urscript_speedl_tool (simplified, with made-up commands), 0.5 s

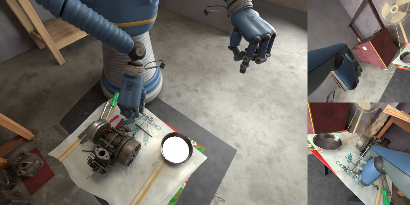R -71 671 402, 9 100 0, -36 3 -93, 7, tips 27 52 198, 36 85 199, 7 84 200, -21 82 193. L 388 426 482, 17 91 -37, -28 41 87, 0, tips 37 -70 129, 32 -77 198, 10 -70 120, -18 -65 106. Camera 722, 1 82 57, 100 -1 0

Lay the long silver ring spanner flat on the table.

right: speedl(in_tool([-0.001, 0.002, 0.017, 0.00, -0.05, 0.00]), a=5)
right: rq_move(255)
right: set_thumb([0.000, 0.000, 0.000])
right: set_index([-0.001, -0.003, -0.004])
right: set_middle([0.000, 0.000, 0.000])
right: set_ring([0.000, 0.003, 0.002])
left: speedl(in_tool([0.000, 0.000, 0.000, 0.00, 0.00, 0.00]), a=5)
left: rq_move(255)
left: set_thumb([0.000, 0.000, 0.000])
left: set_index([0.000, 0.000, 0.000])
left: set_middle([0.000, 0.000, 0.000])
left: set_ring([0.000, 0.000, 0.000])
